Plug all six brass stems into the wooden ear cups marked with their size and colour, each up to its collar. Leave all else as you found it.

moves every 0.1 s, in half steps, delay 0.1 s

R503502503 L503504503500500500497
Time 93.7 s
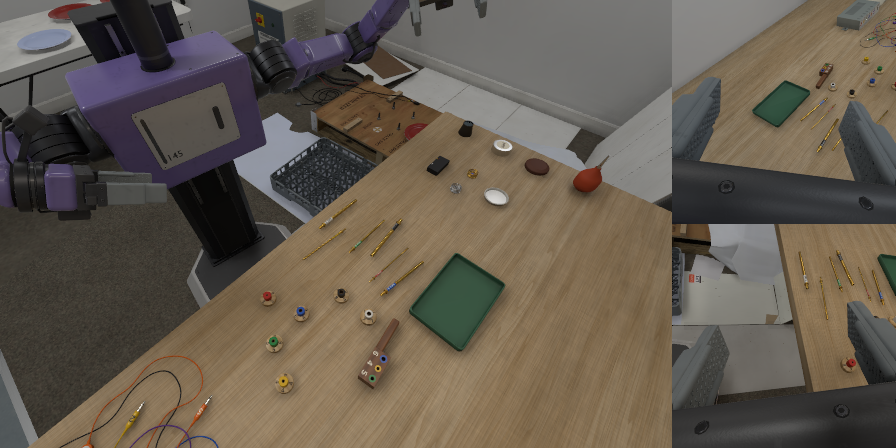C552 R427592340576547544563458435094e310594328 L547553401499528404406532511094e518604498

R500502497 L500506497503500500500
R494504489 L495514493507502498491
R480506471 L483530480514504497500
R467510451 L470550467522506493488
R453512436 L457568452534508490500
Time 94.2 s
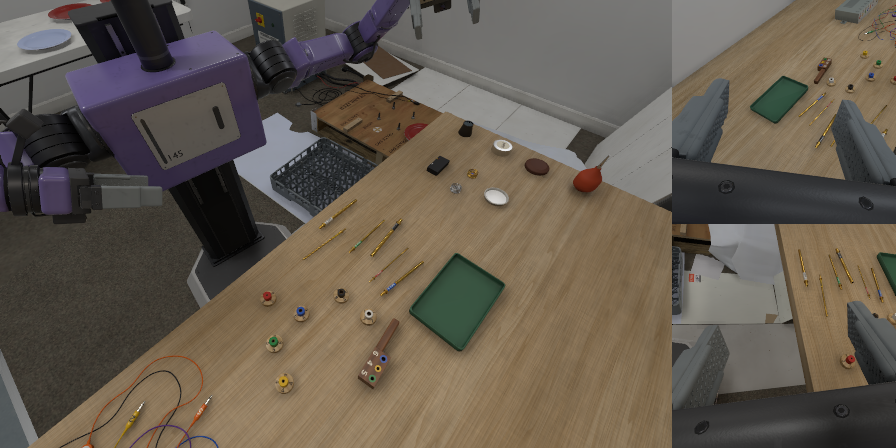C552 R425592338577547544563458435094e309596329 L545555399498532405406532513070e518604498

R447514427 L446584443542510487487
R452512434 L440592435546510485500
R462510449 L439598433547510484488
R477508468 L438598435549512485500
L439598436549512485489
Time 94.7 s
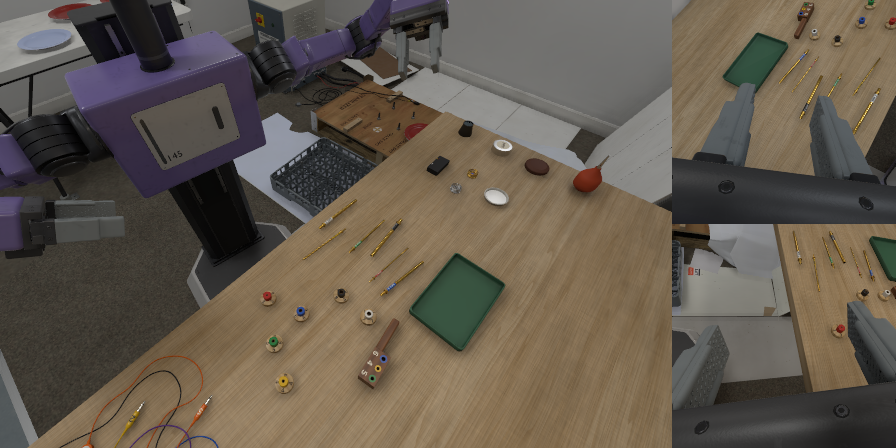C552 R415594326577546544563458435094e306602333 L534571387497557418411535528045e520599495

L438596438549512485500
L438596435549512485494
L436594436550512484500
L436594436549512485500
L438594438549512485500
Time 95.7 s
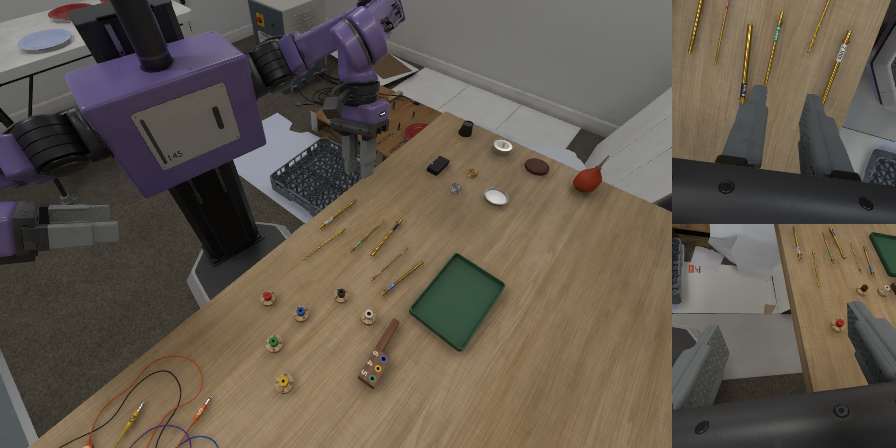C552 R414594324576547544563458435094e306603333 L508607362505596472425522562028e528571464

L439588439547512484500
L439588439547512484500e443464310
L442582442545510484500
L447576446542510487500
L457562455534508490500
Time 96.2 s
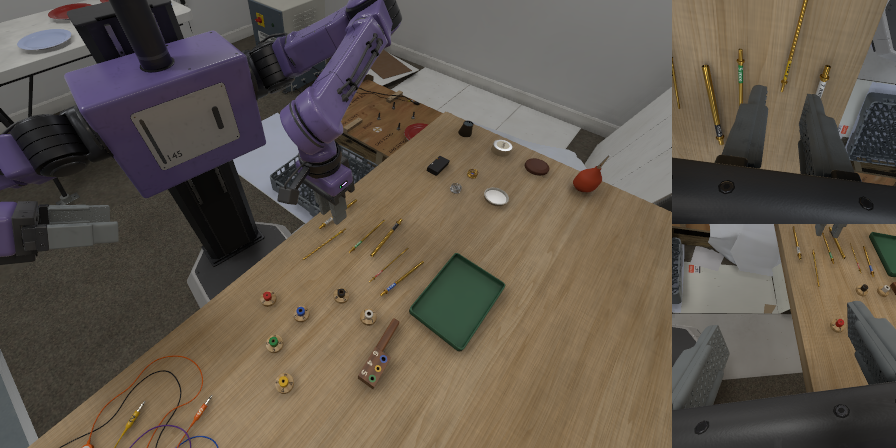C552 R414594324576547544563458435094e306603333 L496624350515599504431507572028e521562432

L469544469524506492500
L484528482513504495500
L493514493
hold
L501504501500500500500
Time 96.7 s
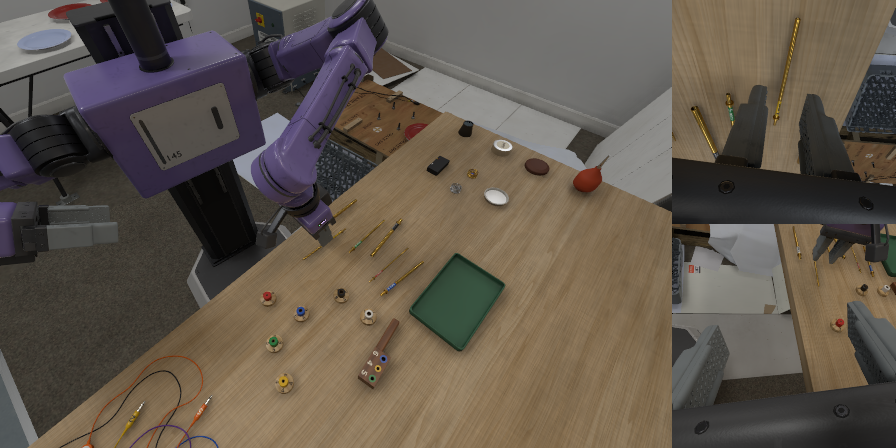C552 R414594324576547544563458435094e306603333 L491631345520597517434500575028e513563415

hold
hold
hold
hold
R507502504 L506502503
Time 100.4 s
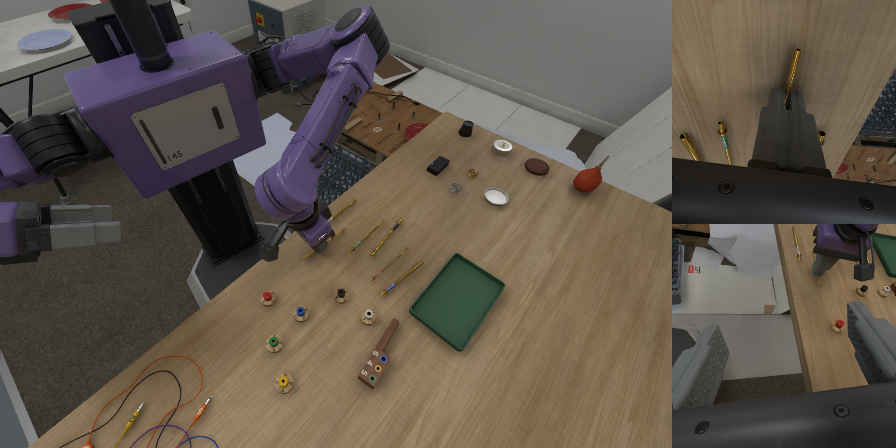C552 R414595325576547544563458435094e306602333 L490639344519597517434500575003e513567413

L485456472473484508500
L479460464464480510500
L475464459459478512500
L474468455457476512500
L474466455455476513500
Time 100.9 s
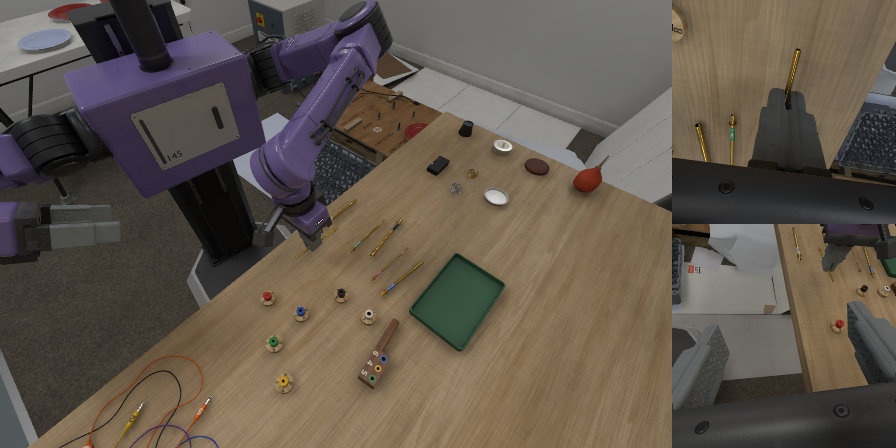C552 R414595325576547544563458435094e306602333 L487631338514599501427509567003e516566417

L472466453455476513500
L472466453455476513500
L475466453455474513500
L475466453455474513500
L475464453452474514500
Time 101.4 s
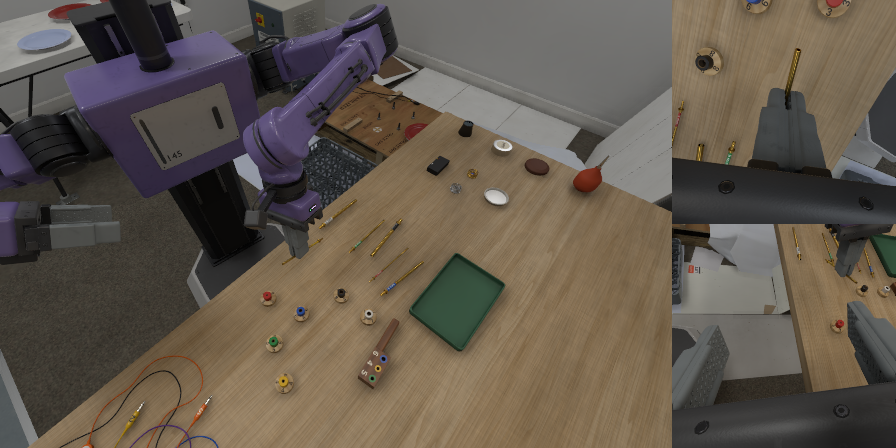C552 R414595325576547544563458435094e306602333 L481624329507596474416520550003e519568420

L475466453454476512500
L476470446454476512500
L479476440455476513500
L478484432455476513500
L481490426454476515500
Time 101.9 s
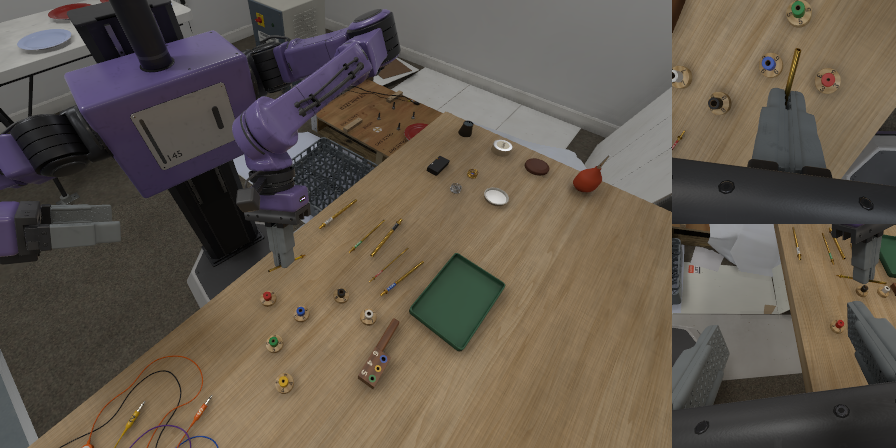C552 R414595325576547544563458435094e306602333 L476617319507584447407525527003e521571421

L481496420454476512500
L482498419454476512500
L482498419454476512500
L484498420454476512500
L484498420452474514500
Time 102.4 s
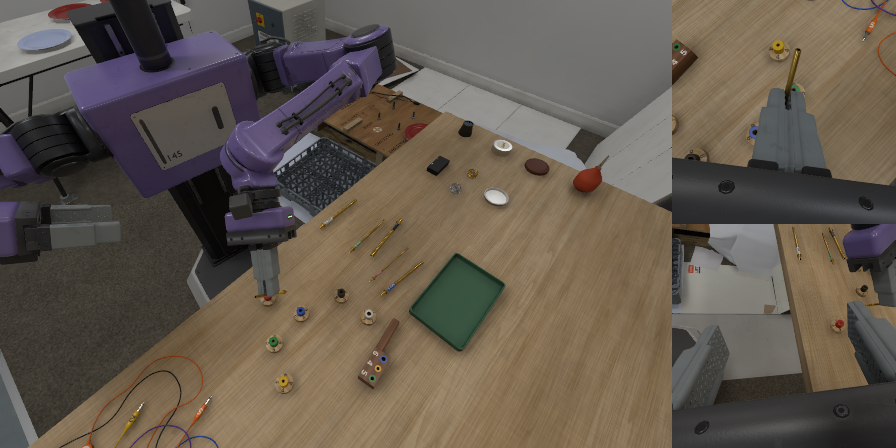C552 R414595325576547544563458435094e306602333 L472615303511566425402521504003e519575414

L485500421454474512500
L485498421454474512500
L485498421454476512500
L488498427457476512500
L488498435461480510500
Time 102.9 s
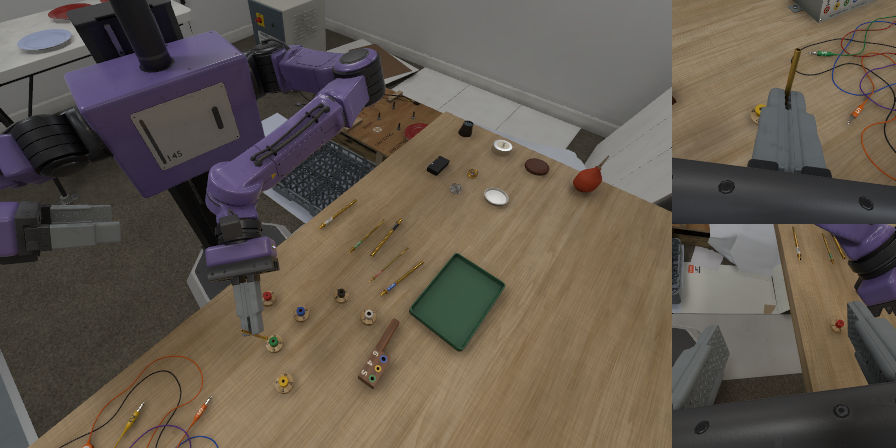C552 R414595325576547544563458435094e306602333 L469614287520542412402510483003e513582404

L492498452469484507500
L496500469478488504500
hold
L503502494
L503502500
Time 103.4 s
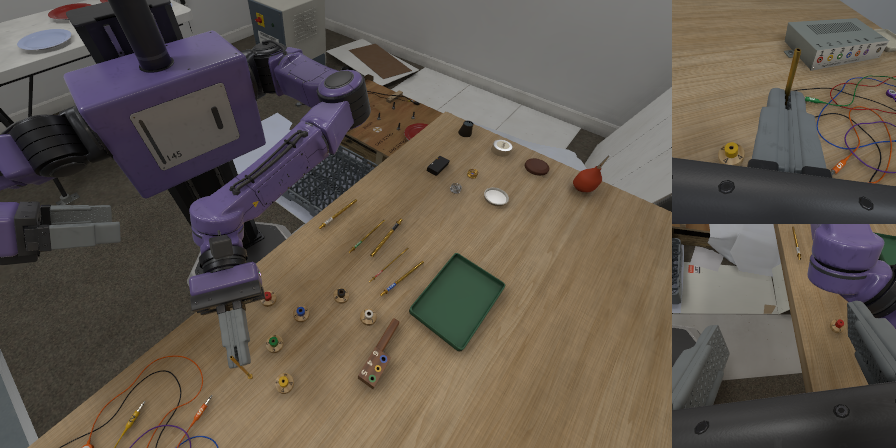C552 R414595324576547544563458435094e306602333 L466614277528525407404500471003e506587396

hold
hold
L510504504
L520506502
L537508504
L550512505
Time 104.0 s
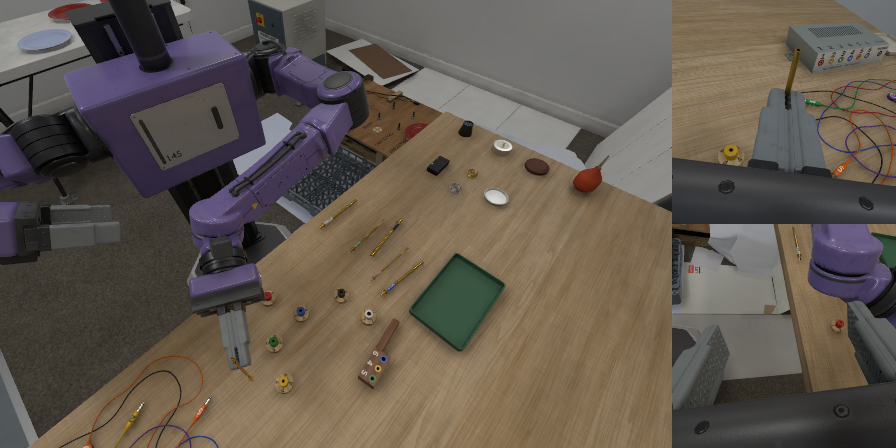C552 R414595324576547544563458435094e306602333 L467614277529524407404500471003e506588396

L557514506
L556514507
L541514505
L527512503
hold
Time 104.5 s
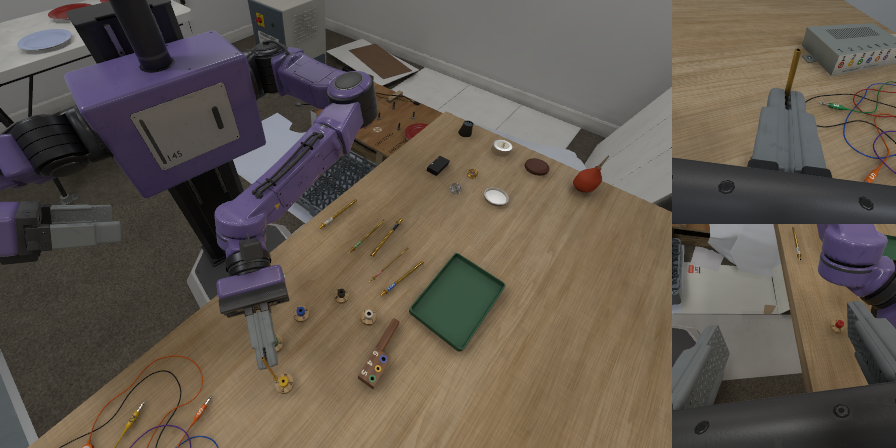C552 R414595325576547544563458435094e306602333 L477616278528524407404500471003e511590400

hold
hold
hold
L504504504
L503506503
L503510503
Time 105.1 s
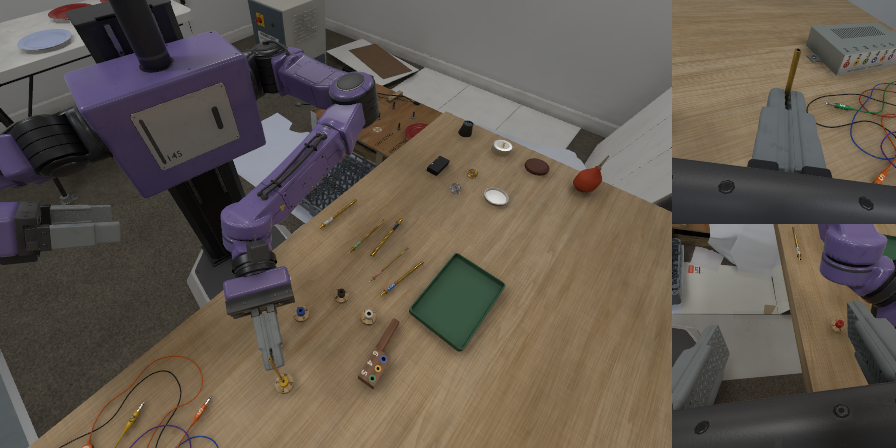C552 R414595325576547544563458435094e306602333 L478617278528524407404500471003e511590400

L501512501
L503514503
L503514503
L503514503
L503514503
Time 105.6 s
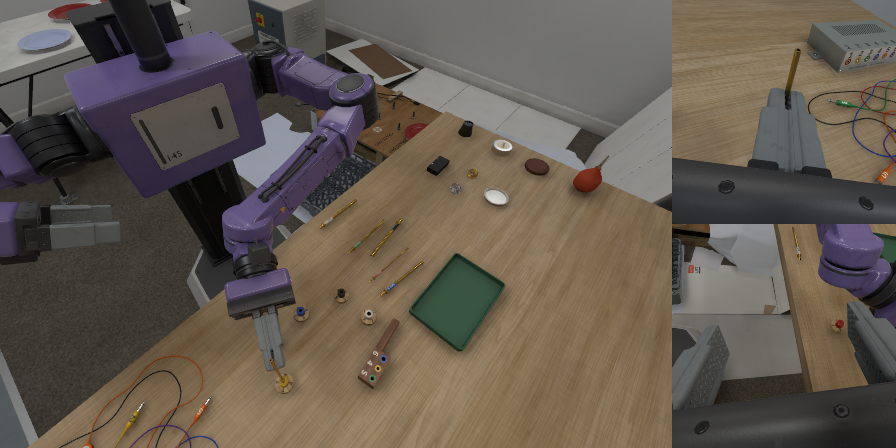C552 R414595324576547544563458435094e306602333 L478618278528524407404500471003e511591400

hold
hold
L501508501501500501500
hold
hold
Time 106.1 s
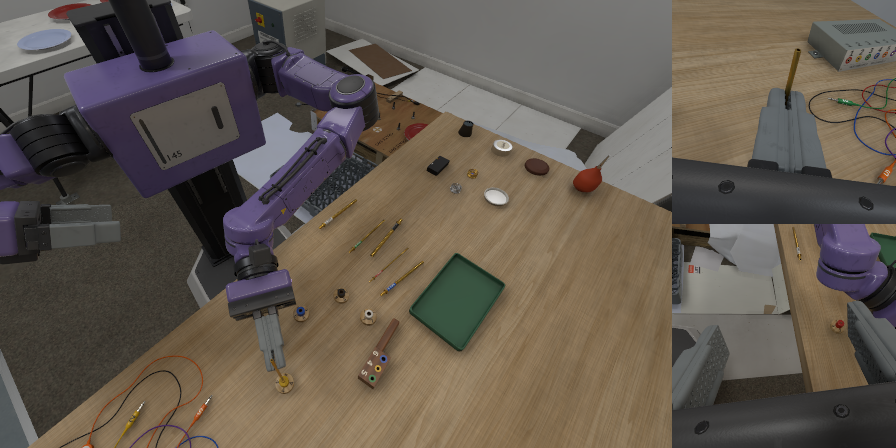C552 R414595325576547544563458435094e306602333 L478619278528524407404500471003e511592400

hold
L503512503
L503518503
L503522503
L501526501
hold
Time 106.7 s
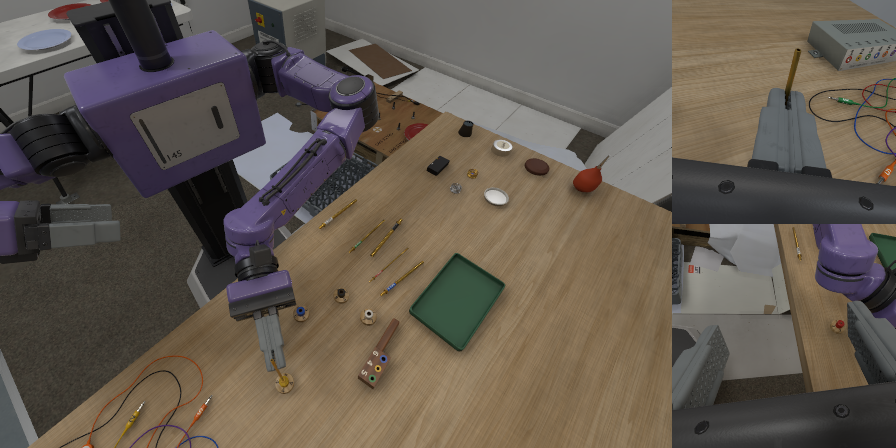C552 R414594325577547544563458435094e306602333 L478620278528523407404500471003e511592400

L503524500
hold
hold
L503510500
L503502500
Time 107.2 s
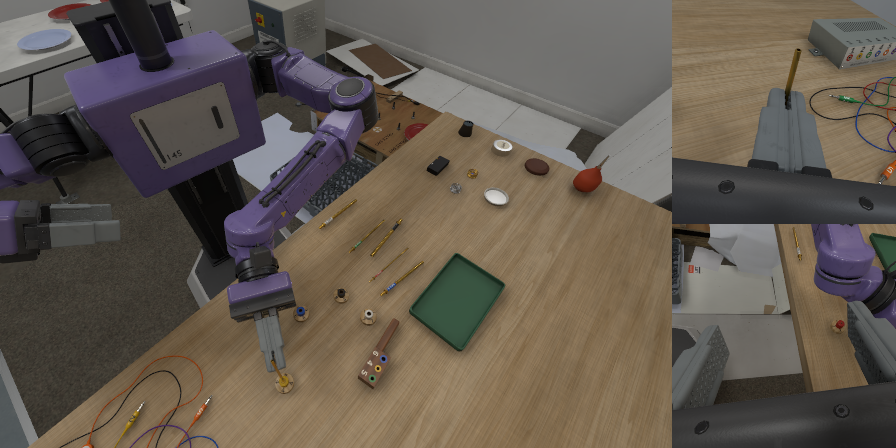C552 R414594325577547544563458435094e306602333 L478621278529523407404500471003e511593400

L503496500
L504490501
L503490503
hold
hold
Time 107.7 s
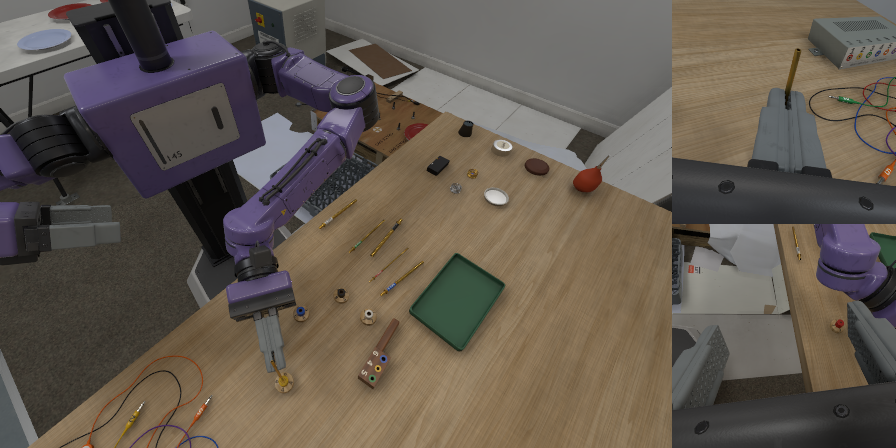C552 R414595324576547544563458435094e306602333 L478620278528525407404500471003e511592400

hold
hold
L501508501
L501512501
L501514501
L503512503500500500520
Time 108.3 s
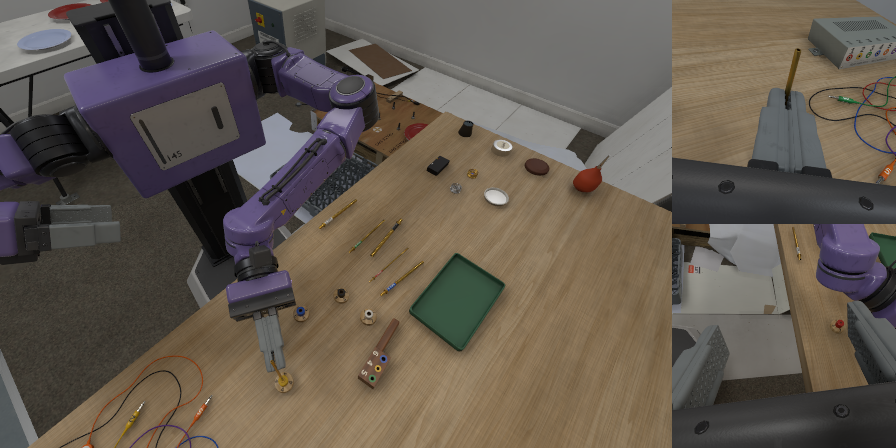C552 R414595325576547544563458435094e306602333 L478620278528525407404500471003e511592400

L503508503
hold
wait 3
L500500508
L499498516
L498496528500498503500
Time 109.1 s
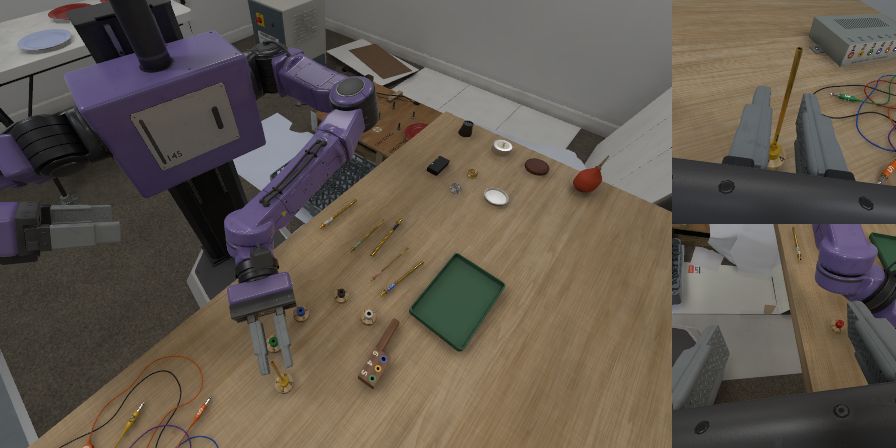C552 R414595324576547544563458435094e306602333 L478621278528525407404500471023e511592400

L500496541502494507500
L507498552503486514500
L515500557505480521500
L527506557507474531500
L534510555509470535503
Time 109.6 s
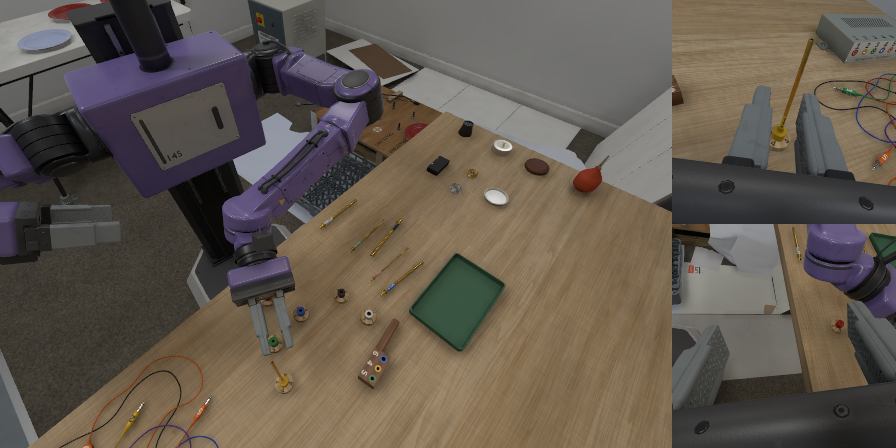C552 R414595325576547544563458435094e306602333 L478620285532528409406495466023e514590403

L538512553509468538500e499500499
L539512555509466538500
L539514555510464539500
L539514555509464541500
L539514555510464539500
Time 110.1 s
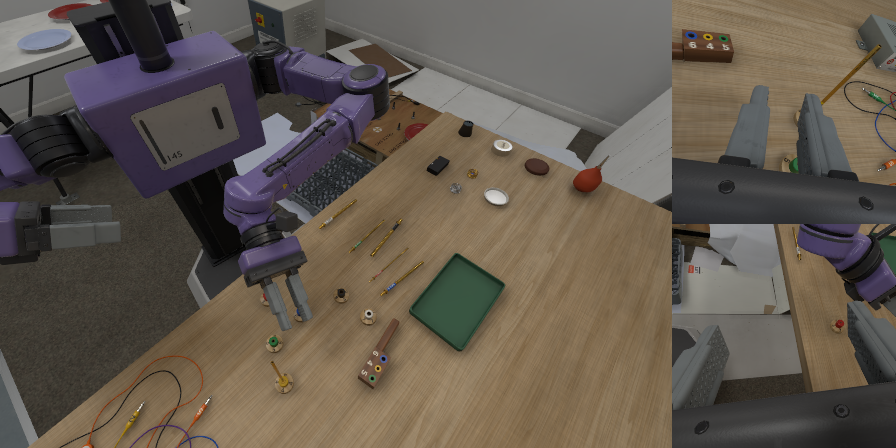C552 R414595325576547544563458435094e306603333 L485622296541541419419476446026e518590407

L539514555509466541500
L539514555510466539500
L537514555510466539500
L537516555509466538500
L535516554509466538503
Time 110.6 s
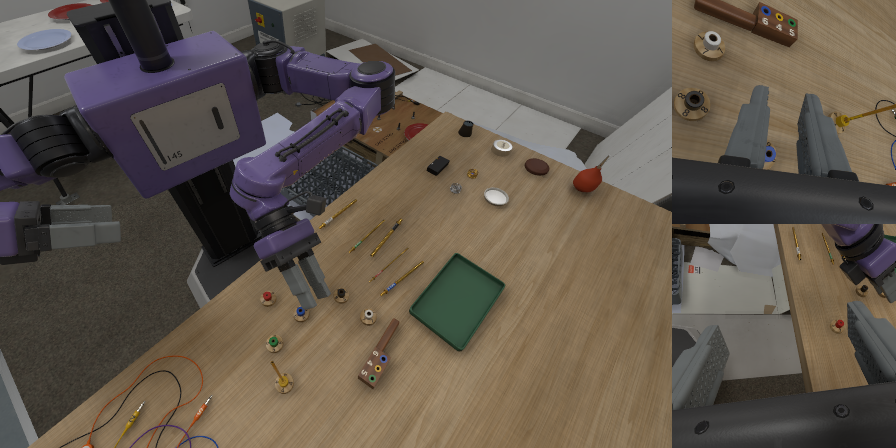C552 R414595325576547544563458435094e306603333 L492624306545558432442461428026e522590412

L535514554509466538500
L534514555510466539500
L534512555510466539500
L532514557510466539500
L534512555510466539500
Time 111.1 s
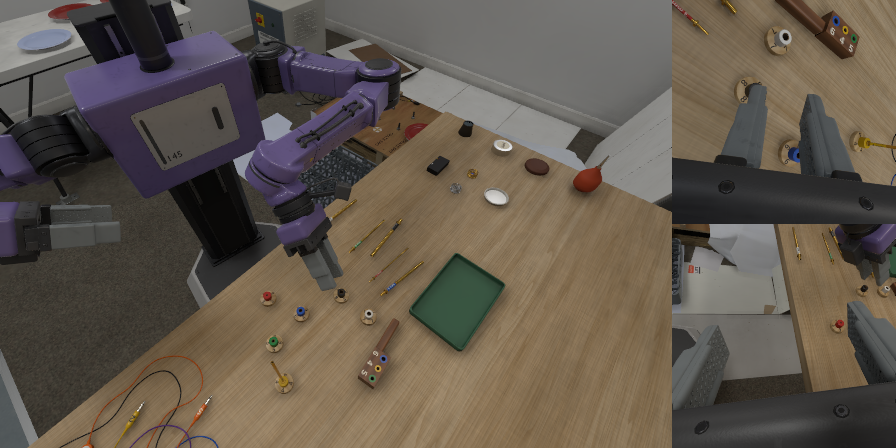C552 R414595324576547544563458435094e306603333 L498626317542573446472455416029e525592418

L534514555510464539500
L532512554510466539500
L531512555507466539500
L531512555507466539500
L529512554510466539500
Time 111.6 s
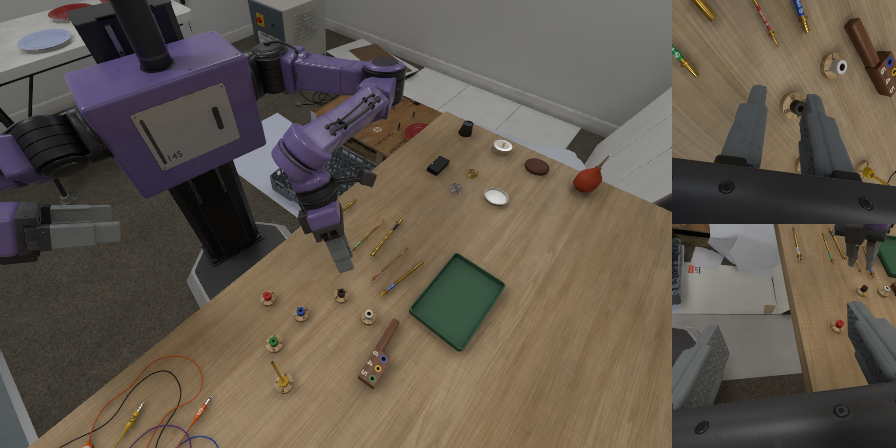C552 R414595324576547544563458435094e306603333 L504628327532586460504457410029e529594425

L529510554510466539500
L531512552510466539500
L529510554510466539500
L528510552509466538500
L528510552510466539500
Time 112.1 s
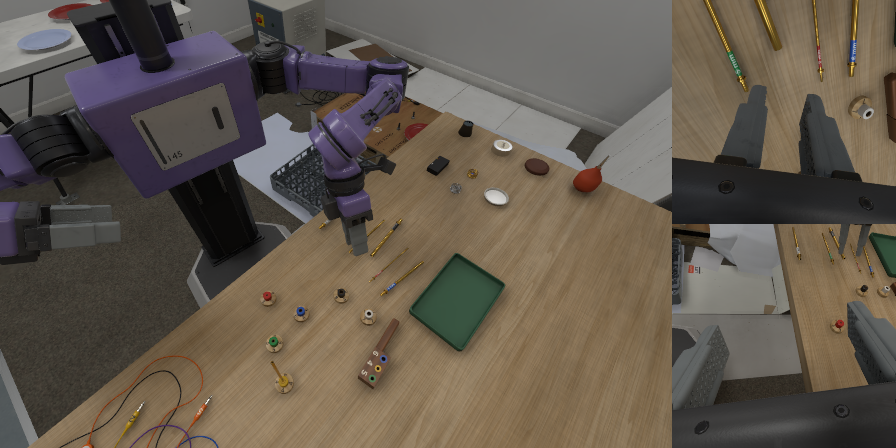C552 R414595324576547544563458435094e306603333 L510630337516595471535468412029e532597433

L529510551509466538500
L529510551509466541500
L528508552507466539500
L526508548507468536500
L523506543509472532500
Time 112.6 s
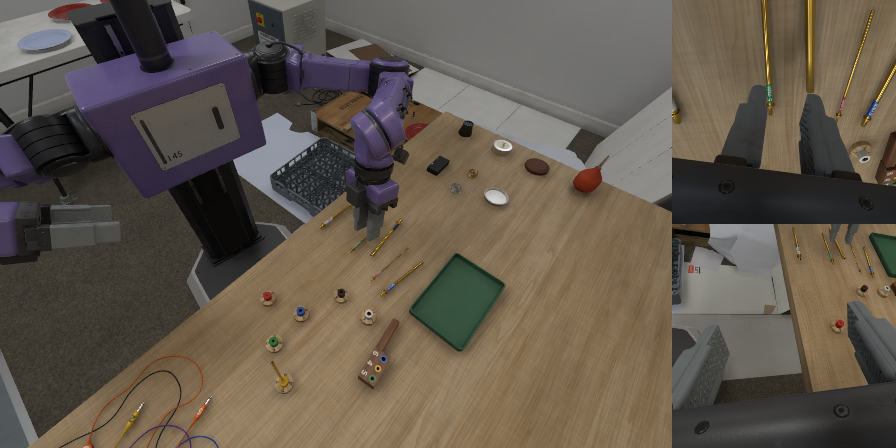C552 R414595324576547544563458435094e306603333 L515631347496598479561485422029e533601441

L519506533507480525500
L512504522505486518500
L508504512
hold
hold
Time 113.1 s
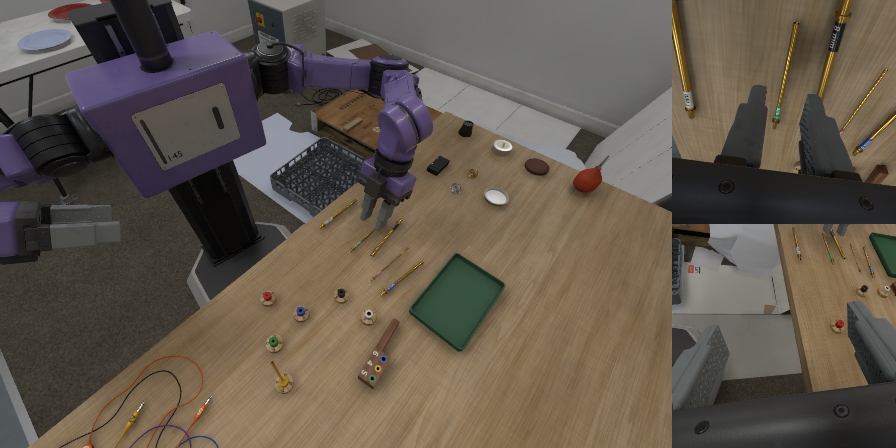C552 R414595325576547544563458435094e306603333 L518632353483597481573500431029e534603447

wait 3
L501504501
hold
hold
L501512501
L501520501
L501532501
L501540501
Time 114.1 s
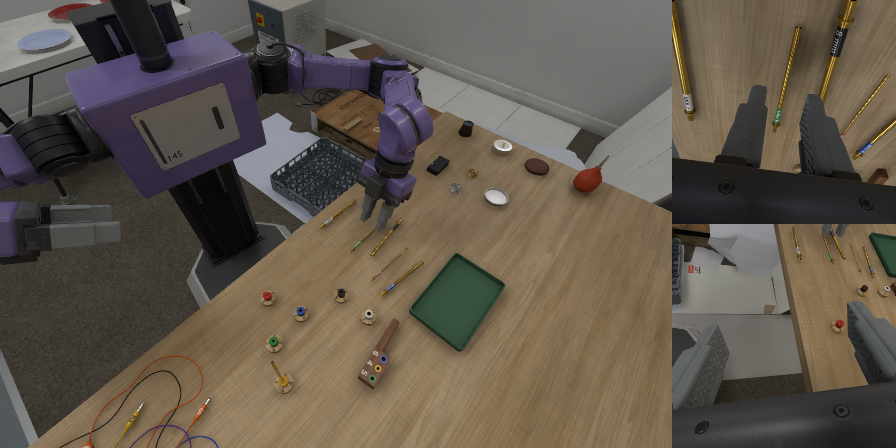C552 R414595325576547544563458435094e306603333 L518633354482597481573500432029e534603447

L501542501e496522483
L501538501e496522483
L501530501e498512485
L501522501e498508482
Le499500483
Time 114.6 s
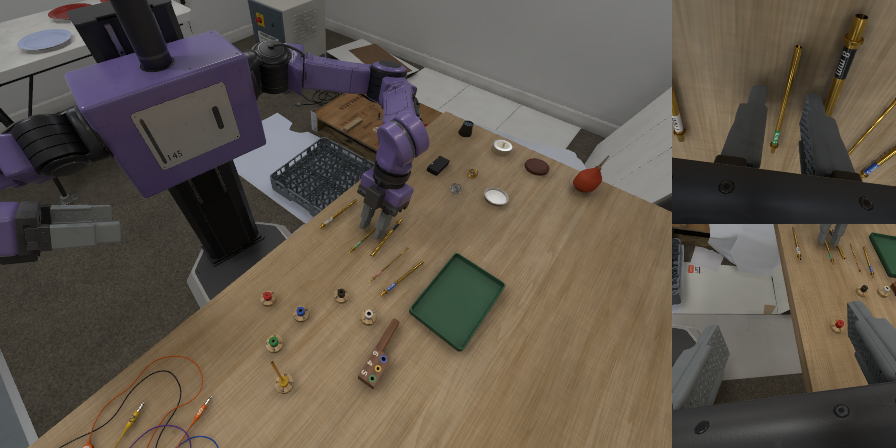C552 R414595325576547544563458435094e306602333 L518640354482597481573500432029e534607448

hold
hold
L501506501500500500471
hold
hold
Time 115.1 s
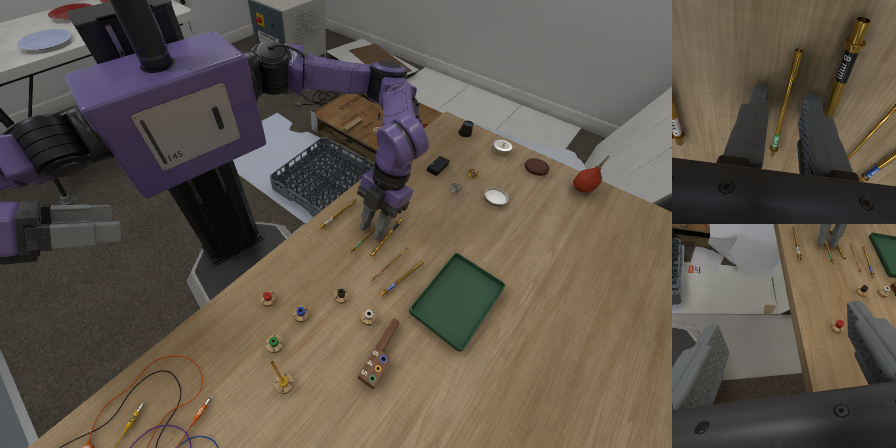C552 R414595325576547544563458435094e306603333 L518640354482597481573500432011e534607448

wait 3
L501498501
L500490500
L498478496500502497500
L492466490500506492500
L483464480499512483500
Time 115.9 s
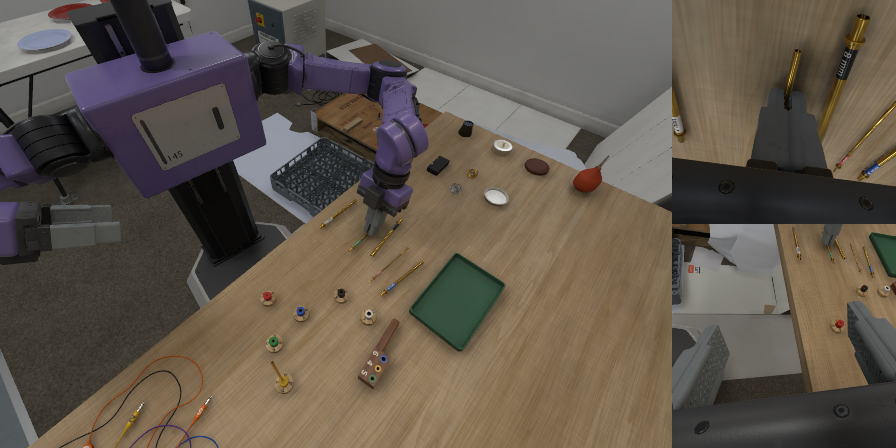C552 R414595325576547544563458435094e306603333 L518639354483597481573500432004e534607448

L476466470499520475500
L468470460497526468500
L464474454498530463500
L461478451497530459500
L459480450498532458500
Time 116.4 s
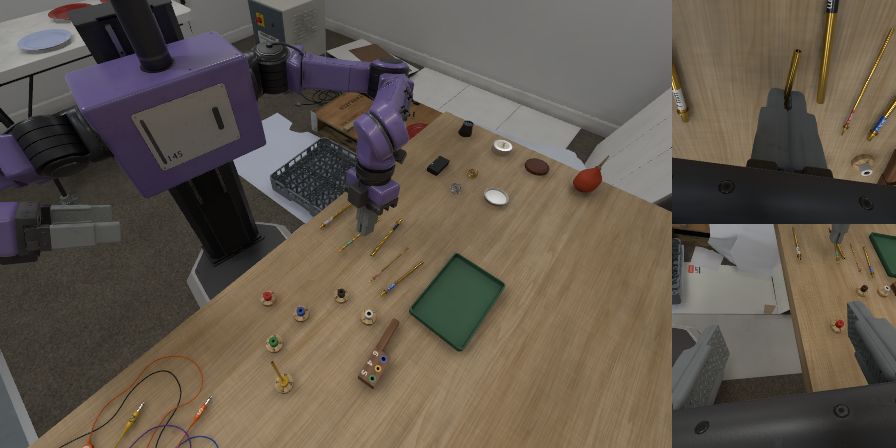C552 R414595324576547544563458435094e306603333 L513632348496598482562488423004e533601440

L459480450497532456500
L458478448497532456500
L458478448497532456500
L458478448498532458500
L458478448498532458500
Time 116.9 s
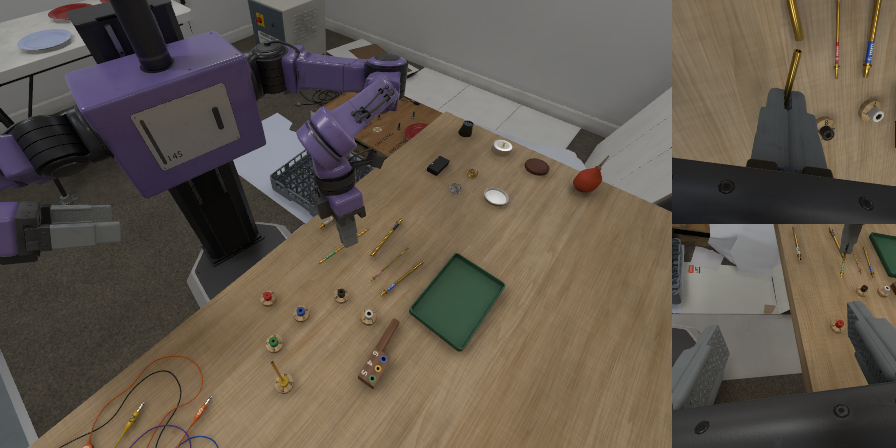C552 R414595325576547544563458435094e306603333 L504628337521595478538472412004e529593427

L458478448497532459500
L456476447497532459500
L456476447497532459500
L458478445498532458500
L458482445497532456500
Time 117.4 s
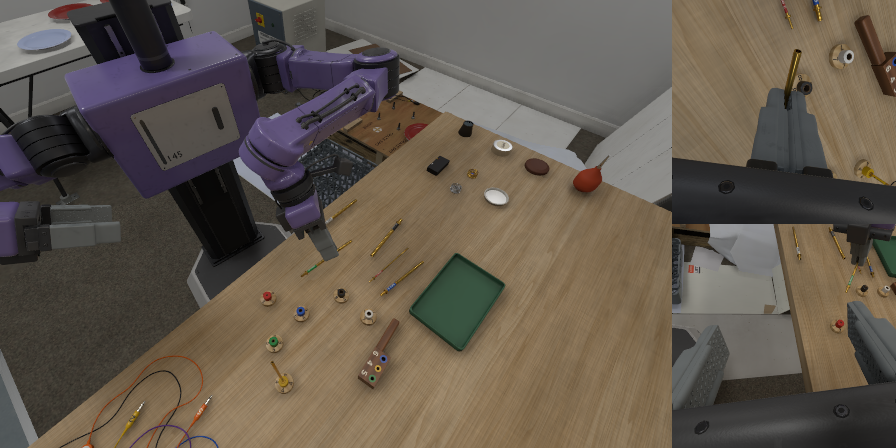C552 R414595325576547544563458435094e306603333 L496623327541586470509464407004e522585415

L455486445497534456500
L455488445497534456500
L455488445498532458500
L455490445498532458500
L454490447497532459500
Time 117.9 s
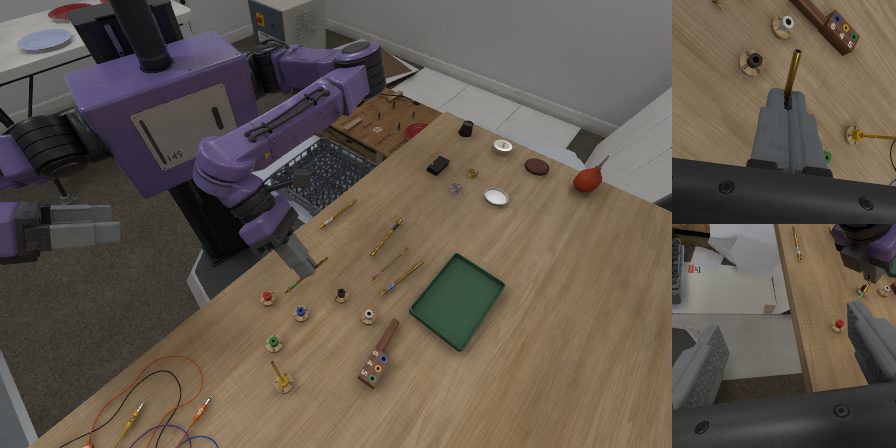C552 R414595325576547544563458435094e306603333 L487619316557571458478464409004e513578405

L452490446497532459500
L452488446497534459500
L452490446498534458500
L451490447497534456500
L449490446497532456500
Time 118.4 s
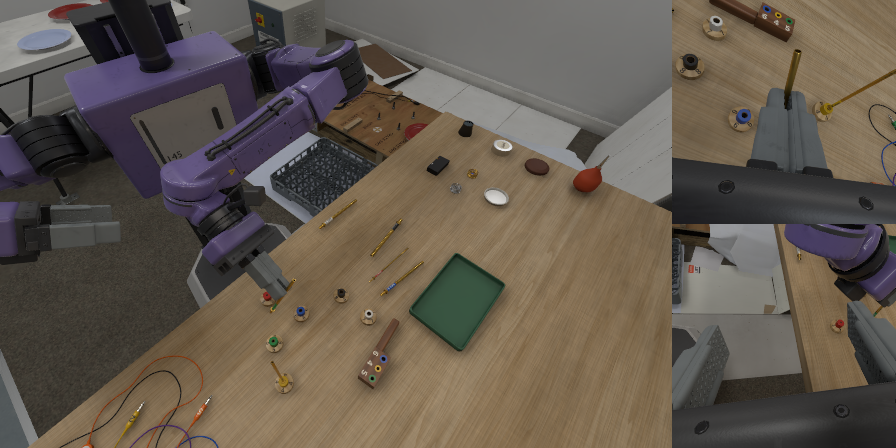C552 R414595325576547544563458435094e306603333 L477617304564553444450473418004e503574398

L449490446497532456500
L449490446498532458500
L451490450498530460500
L458492457498528466500
L467494468497522473500
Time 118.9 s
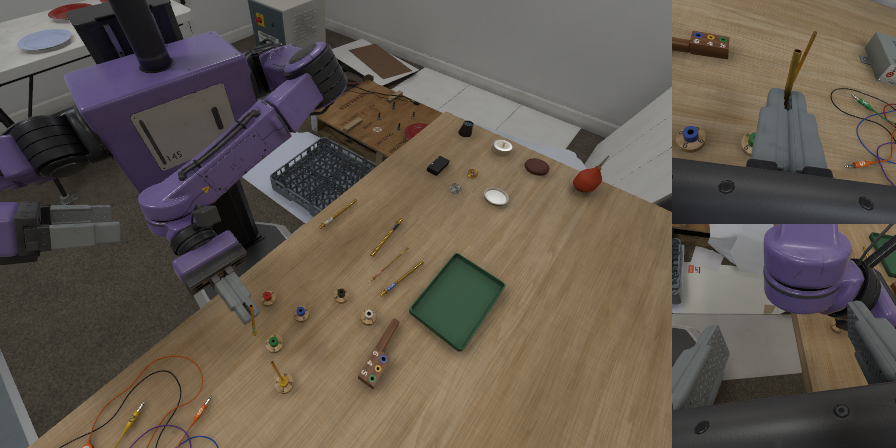C552 R414595324576547544563458435094e306602333 L467615293563533430428491431004e492573392

L479496478498516482500
L488498489
hold
hold
hold
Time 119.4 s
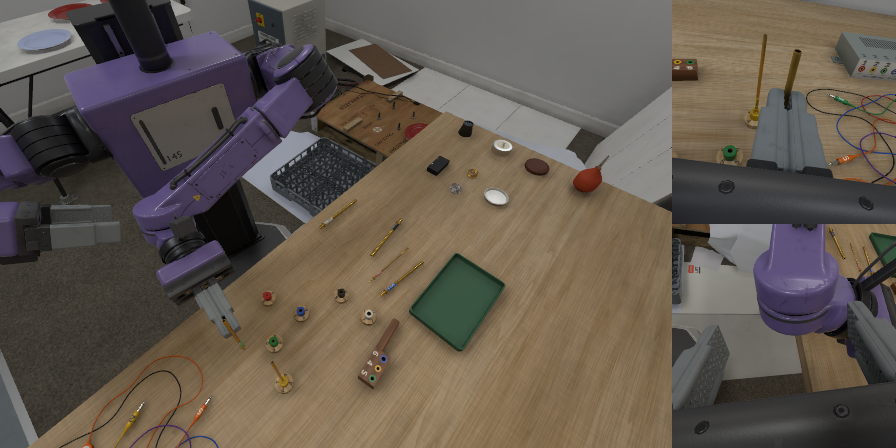C552 R414595325576547544563458435094e306602333 L462613289559524423421499439004e489573390

hold
hold
hold
L504502504
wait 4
L512504505
L519506509
L535508515
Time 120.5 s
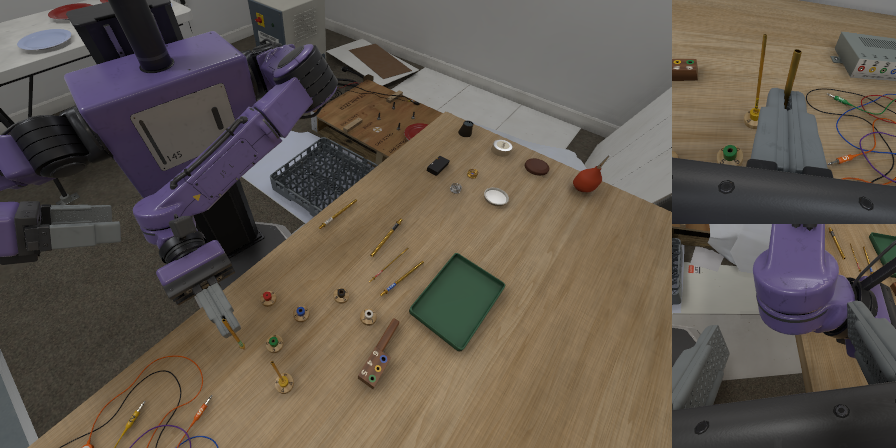C552 R414595325576547544563458435094e306602333 L462613289559525423421499439004e489573390

L546510520501500499500
L552512523
L552514523
L539514517
L525512512
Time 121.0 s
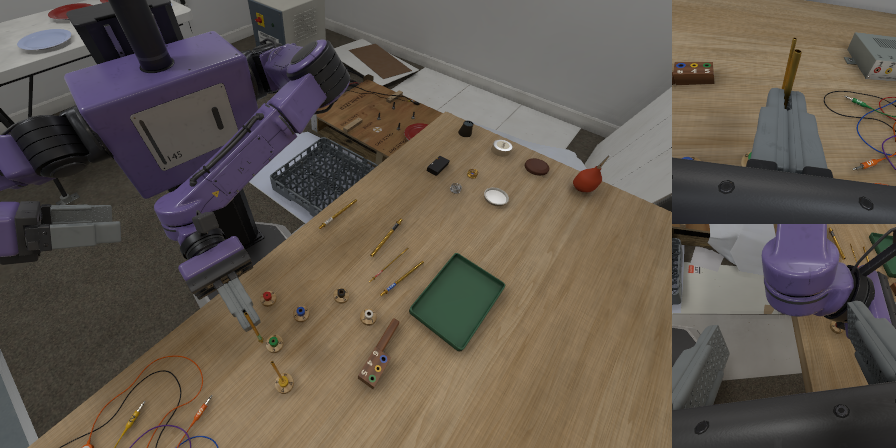C552 R414595325576547544563458435094e306602333 L469615292559525423420500439004e495573393

L513508506
hold
hold
hold
hold
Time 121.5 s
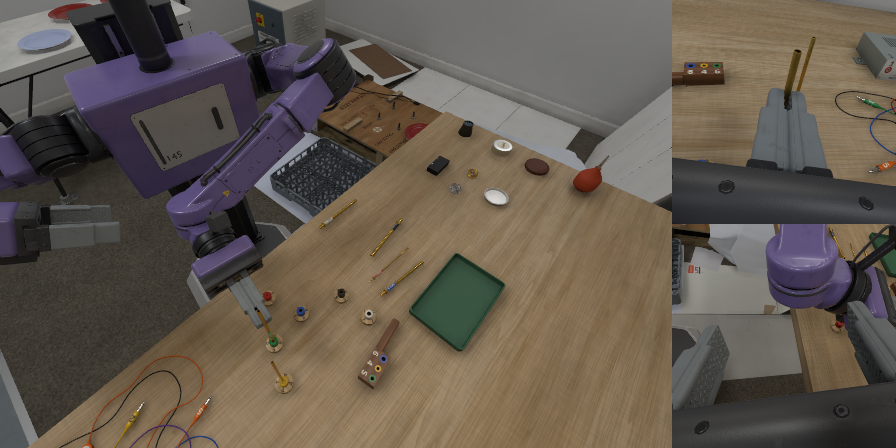C552 R414595324576547544563458435094e306603333 L472616293559525423420500439004e497573395

L503504503
L501506501
L501510501
L501514501
L503514503
L503514503
L504514501
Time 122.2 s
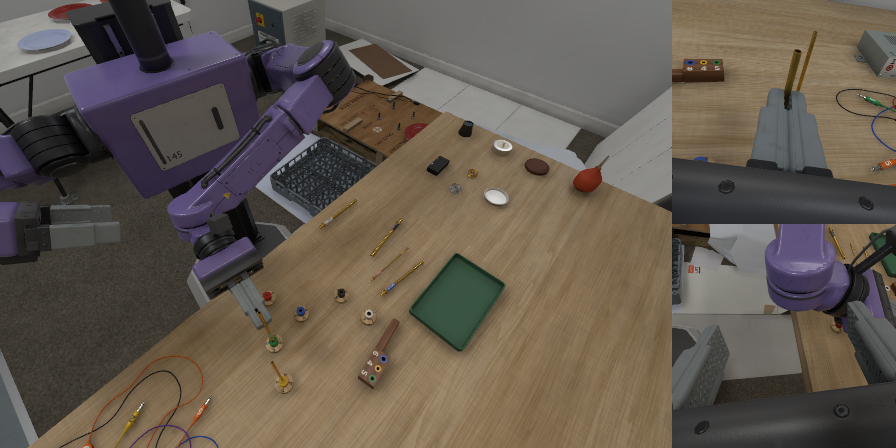C552 R414595324576547544563458435094e306603333 L472618293559525423421500439004e497573394

L503514503
hold
hold
hold
hold
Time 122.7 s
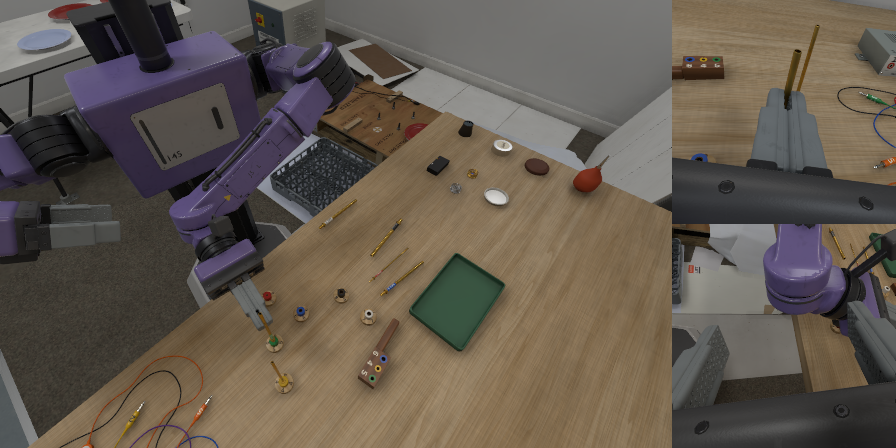C552 R414595325576547544563458435094e306603333 L472619293559524423420500439004e497574394

hold
hold
L504510501
L504516501
L504522501
L504524501
